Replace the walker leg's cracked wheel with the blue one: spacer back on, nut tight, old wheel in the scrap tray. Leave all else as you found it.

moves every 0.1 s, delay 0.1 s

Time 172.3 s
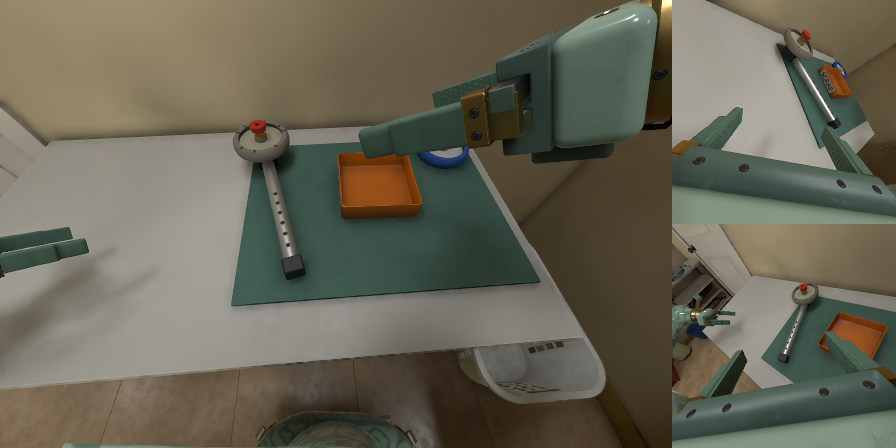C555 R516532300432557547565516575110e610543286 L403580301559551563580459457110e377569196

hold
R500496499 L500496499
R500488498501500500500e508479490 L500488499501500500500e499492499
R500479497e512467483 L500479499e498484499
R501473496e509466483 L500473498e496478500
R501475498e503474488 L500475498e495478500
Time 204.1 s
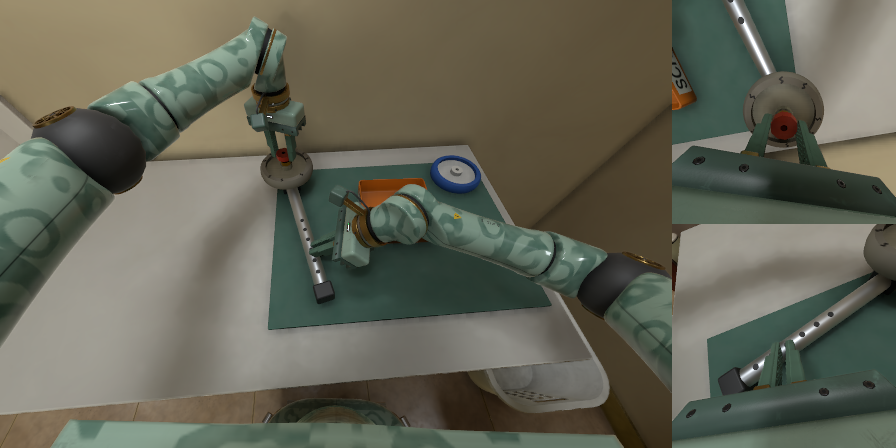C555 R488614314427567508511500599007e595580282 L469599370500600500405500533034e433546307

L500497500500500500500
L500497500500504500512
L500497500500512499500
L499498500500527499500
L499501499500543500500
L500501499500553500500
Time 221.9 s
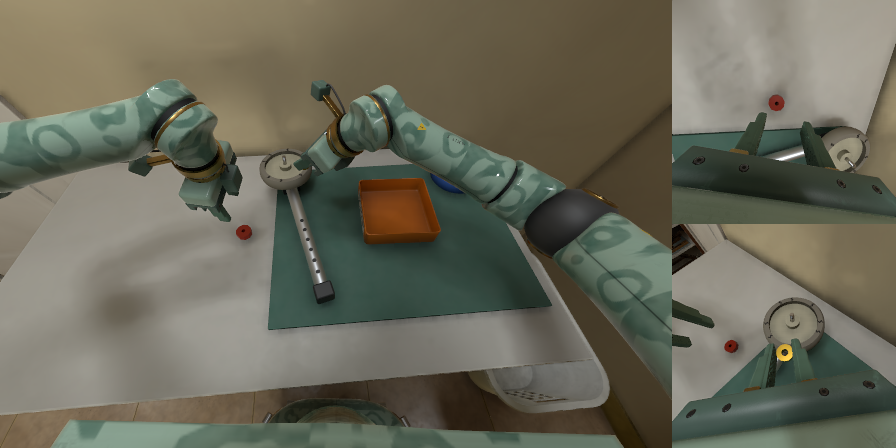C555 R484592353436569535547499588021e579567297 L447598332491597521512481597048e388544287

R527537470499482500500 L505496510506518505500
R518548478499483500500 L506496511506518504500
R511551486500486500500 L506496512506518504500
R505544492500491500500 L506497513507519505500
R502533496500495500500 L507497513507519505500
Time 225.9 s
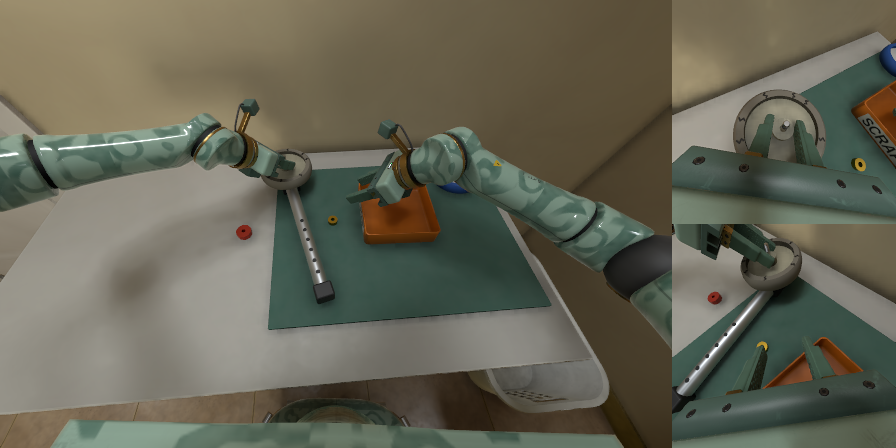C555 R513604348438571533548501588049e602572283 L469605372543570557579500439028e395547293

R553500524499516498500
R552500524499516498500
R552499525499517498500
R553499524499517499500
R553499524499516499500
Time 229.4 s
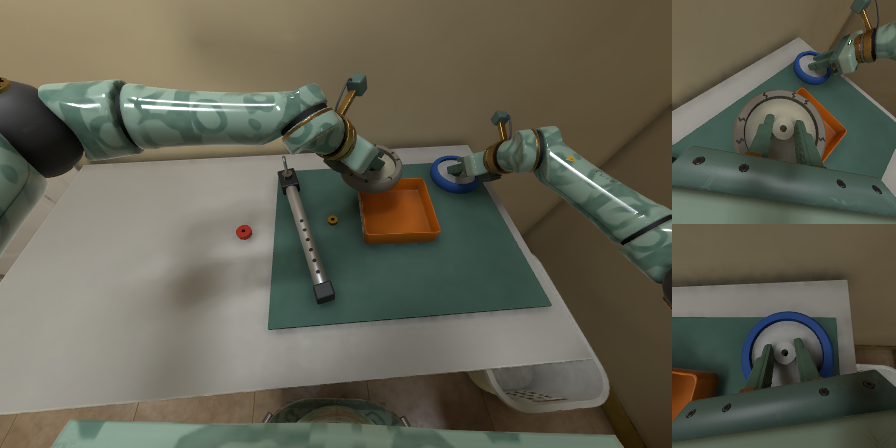C555 R580617378479576561595500532028e612569276 L522587351555570546564500423028e423538306

L532529486500507500500
L519530491500506500500
L508524495500504500500
L501513499
L499504500500501499500
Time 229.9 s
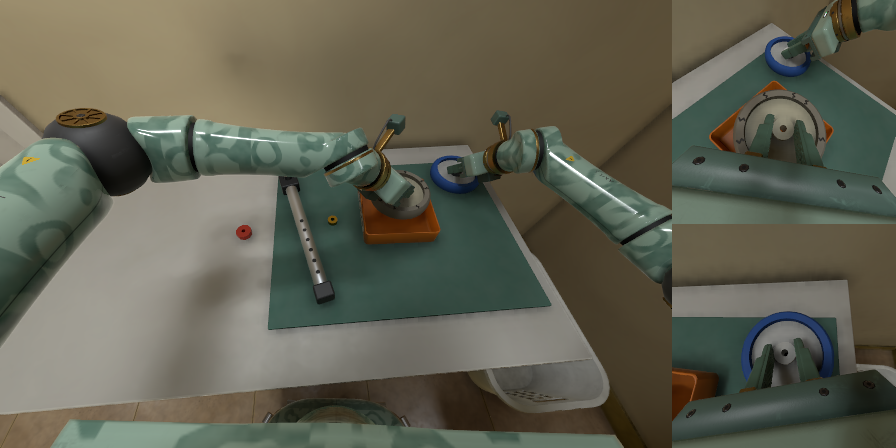C555 R580617378479577561595500532028e612569276 L536600345559570540556500417028e435547307

hold
hold
L501510501
L502522503
L502530503
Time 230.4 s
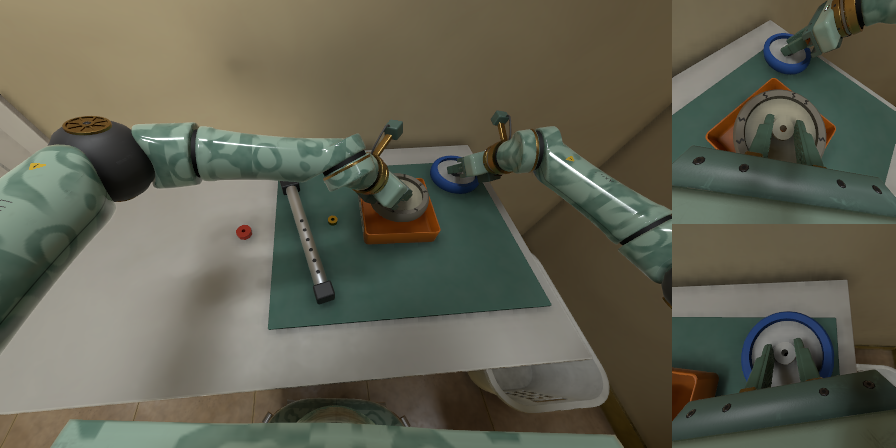C555 R580617378479576561595500532028e612569276 L536603346560570539555499416028e435549307

L501529501
L501521500
L500512500501500500517
L500504500
hold
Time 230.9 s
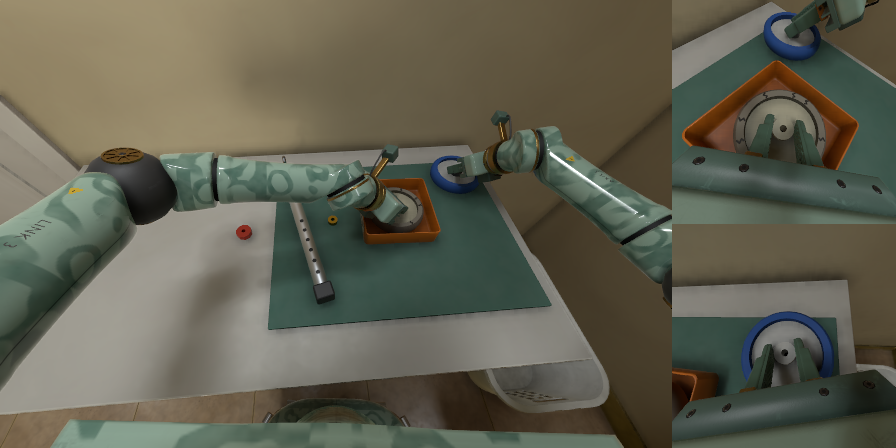C555 R580617378479576561595500532028e612569276 L537615347560569539555500416033e437558305

hold
hold
hold
R500490500 L499488499e499489504
R500479500 L498478499499499501509
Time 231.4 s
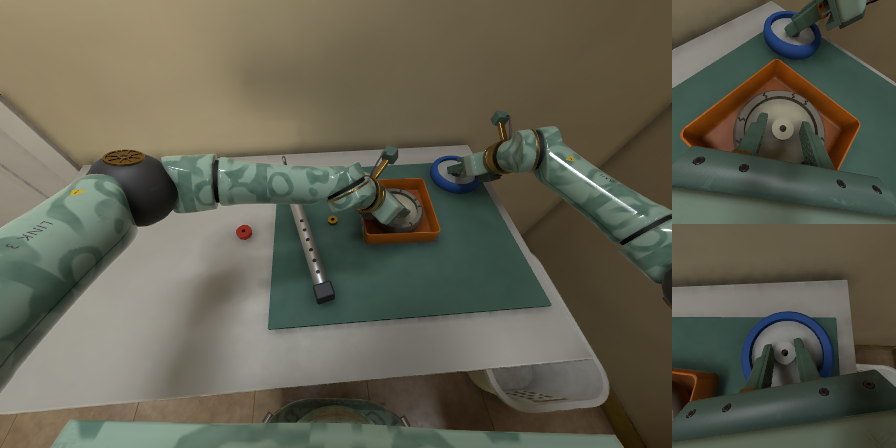C555 R580617378479576561595500532028e612569276 L537615347560569540555500416045e437558305

R499466500501499500500 L491475499496496504500
R496460499500497501500 L481479497492493506500
R488454499500494501500 L464485495490492508500
R476453498500492500500 L450492493490492508500
R463460497500492500500 L443497492491492508500
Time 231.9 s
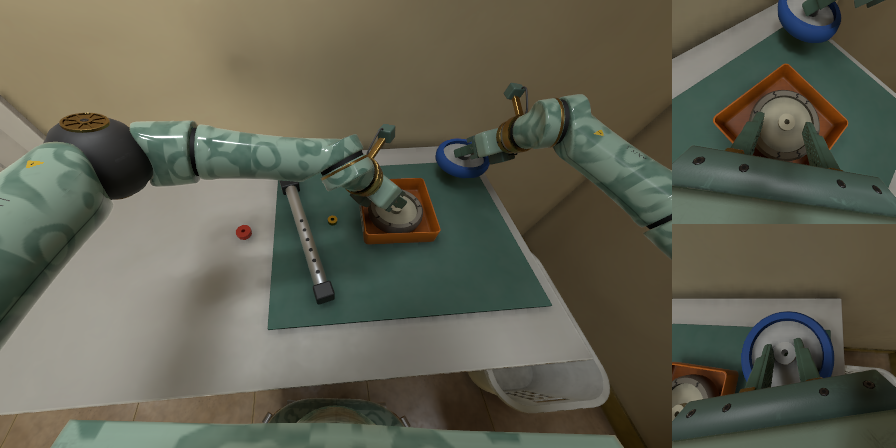C555 R578600378476576560593501536028e615562277 L529605345552577537562497421054e432546307

R452470497500491500500 L441500492491492508500e462483494
R445483497500492500500 L441502491491492508500e464483492
R443492496500493500500 L440502491490491509500
R442497495501493500500 L440501491489491509500
R442498495501493500500 L440502491489491509500
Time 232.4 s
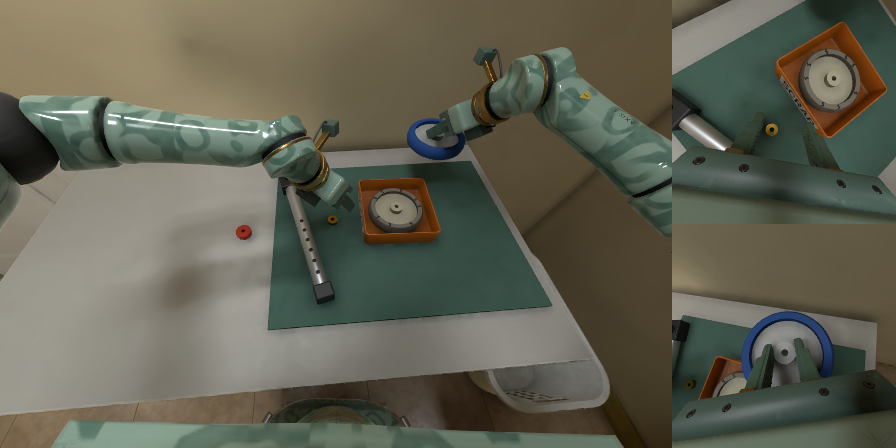C555 R554587376469577556587500549028e608558285 L499604341535588531573494432054e413538303

R442499496500493501500 L440502491489491509500
R442499496500493501500 L440501491490491509500
R443499495500493500500 L441502490490491509500
R443498495500494500500 L442503491491491508500
R443498495501494500500 L443508490490491509500e478493484
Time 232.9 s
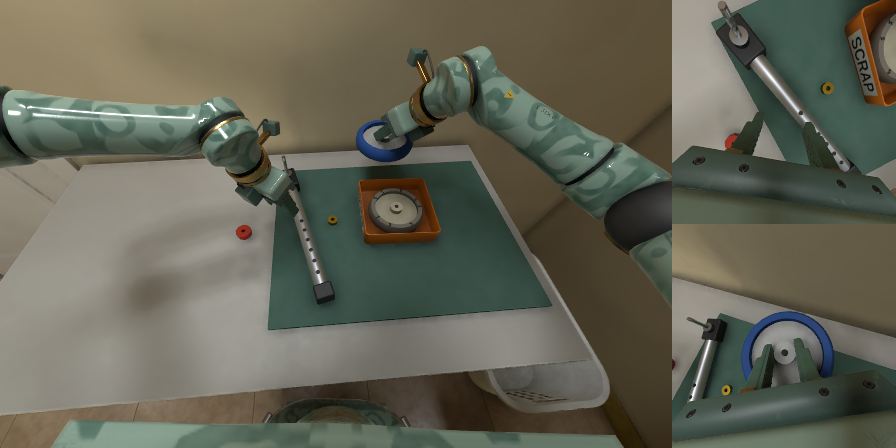C555 R523587374461577552580500560028e593559294 L469605337518597518584495446054e397532295

R442499495501493500500 L448513491489491509500e486495489
R443499495500493500500 L463517493489491509500
R443499495500493500500 L478518495491492508500
R443499495500494500500 L490513497495495506500
R444499495501495501500
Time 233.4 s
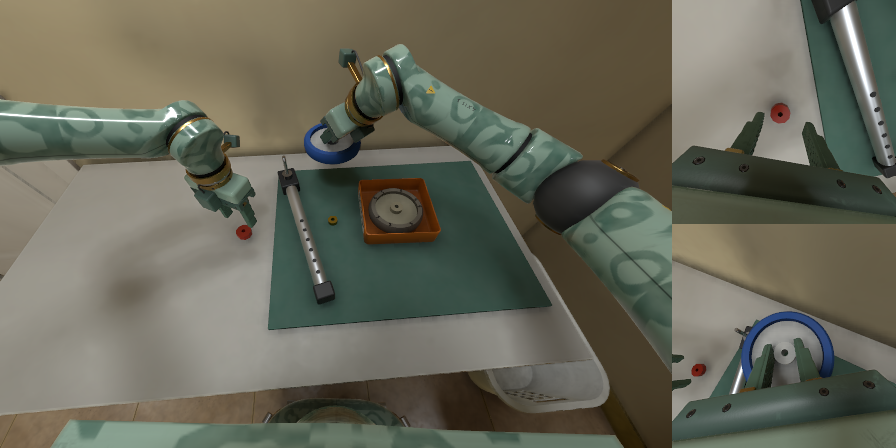C555 R494588372456577546573500569028e573558301 L447612333502600502592499461054e392532291

R447500495501495501500
R454504495501495500500
R469506497500495500500
R486506498500496500500
R497504499
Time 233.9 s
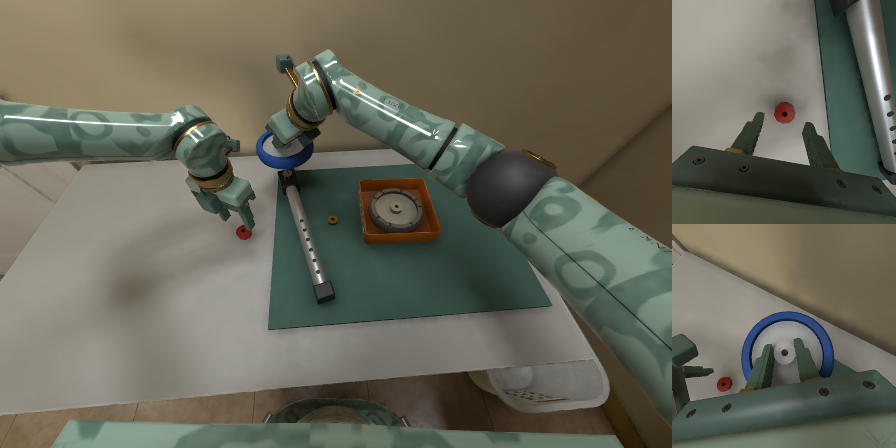C555 R469589370452577542566500575028e552556302 L446614332500600500593500462054e393532292

hold
hold
hold
R500500499
R499501499
R498503498
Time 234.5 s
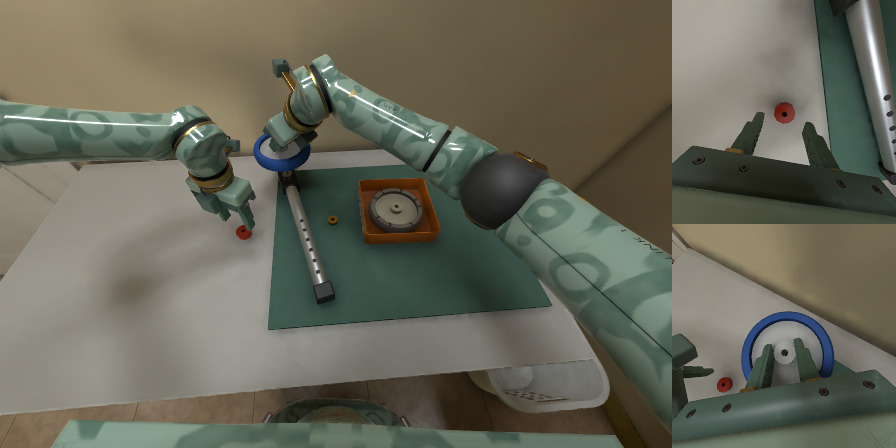C555 R468591370451576541565500576028e551556302 L446614332500600500593500462054e393532292

R499504499
R500505499
R501506499
R500508500
R500507500
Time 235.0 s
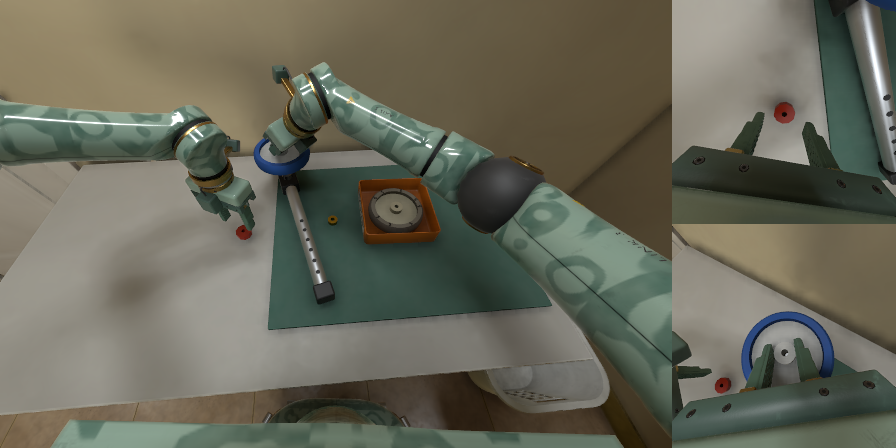C555 R467594370451576542565500576028e550558302 L446614332500600500593500462054e393532292

R500504499
hold
hold
hold
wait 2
R500508499
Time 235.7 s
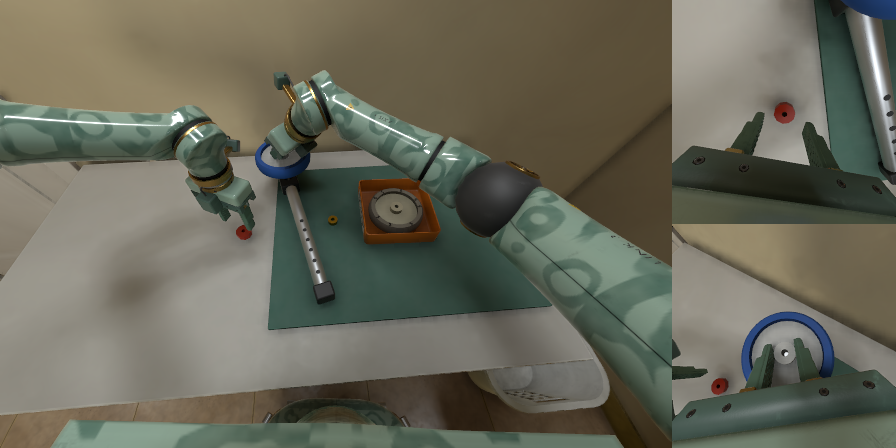C555 R467596370451576541565500576028e550559301 L446614332500600500593500462054e393532292

R500517499
R500521499
R500519499
R501513499
R500505499500500500515
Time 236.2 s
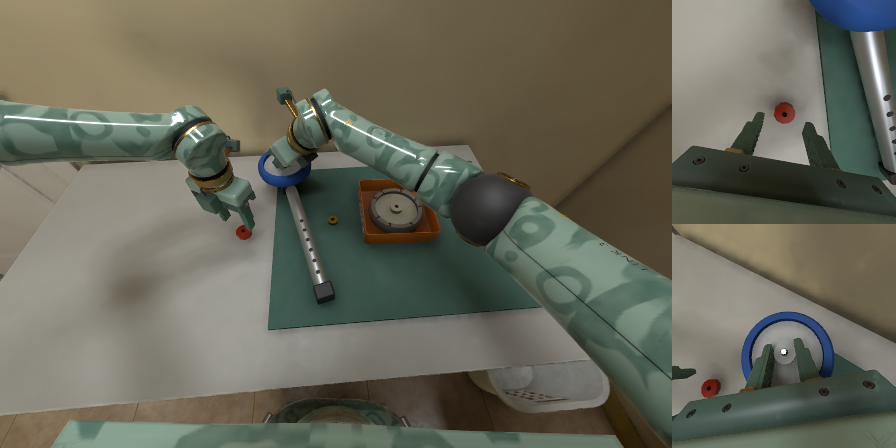C555 R467604370451576541565500576028e549563300 L446614332500600500593500462054e393532292

hold
hold
R501500500
hold
hold
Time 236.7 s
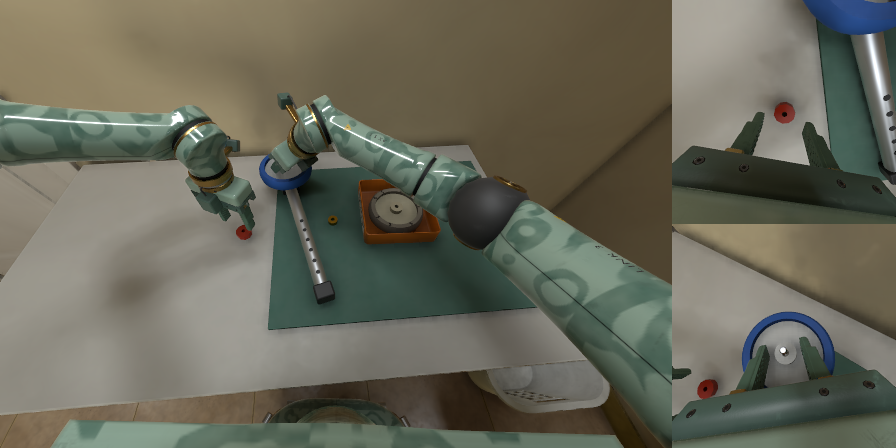C555 R467605370451576541565500576043e549563299 L446614332500600500593500462054e393532292

R500499499
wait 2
R500488500e501498501 L500499499500482500500
R501476499501499500500e504493503 L500499500500463500500
R505472494501493501500 L500500500500454500500
R511476487501487502500 L501499500500454500500
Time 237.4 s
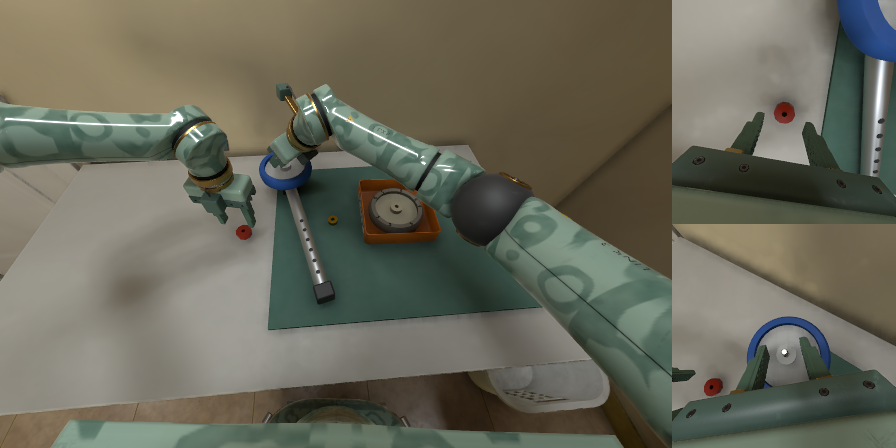C555 R467599369450576541563500577043e550562300 L446614333500600500600500495054e392533292

R523483476500485502500 L501500499500454500500
R533490466500484503500 L500499500501454501500
R539496460500484503500 L500499499500454501500
R540501459500484503500 L500499499500454500500
R537510461500482502500 L500500499500454500500
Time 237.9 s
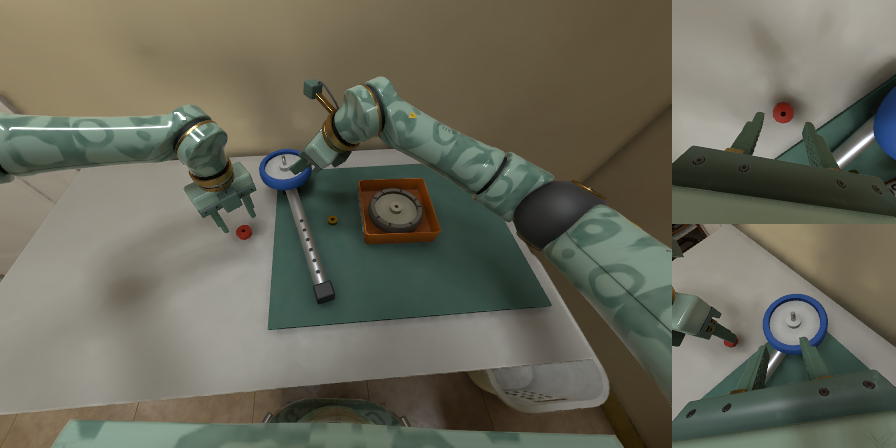C555 R482593355437573528541501591043e572564299 L446614333500600500571500570054e391537291

R533520465500480502500 L500500500500457500500
R525530472500480503500 L501499500500472500500e500501500
R518537478500480503500
R510536486500484502500 L500499499
R505529492500489502500
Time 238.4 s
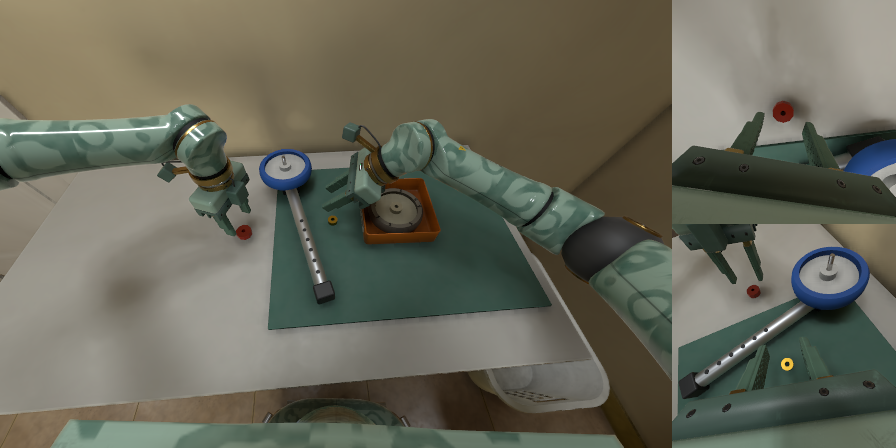C555 R496606340429570506509500600043e589572291 L446614333500600500529500596054e391539291

R501516497500494501500
R500506498
hold
hold
R501508499
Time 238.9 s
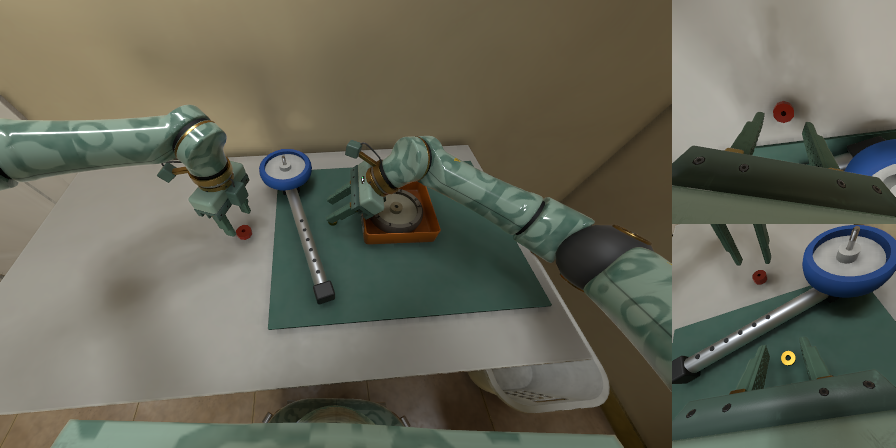C555 R496612339427569501501500600043e589575289 L446614332500600500529500596054e391539291

R500516499 L500500500
R500519499
R500517499
R500512499
R500506499
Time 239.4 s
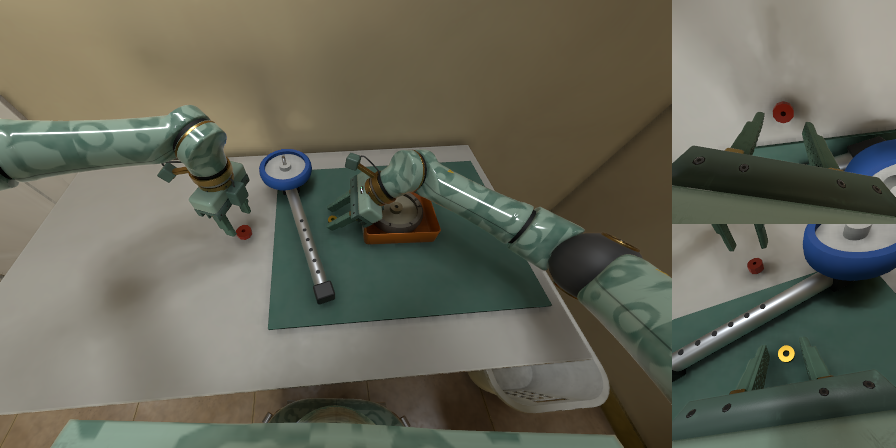C555 R496620339427569501501501600043e587577288 L446614333500600500529500596054e391539291

hold
hold
R500499500501500500467
hold
hold
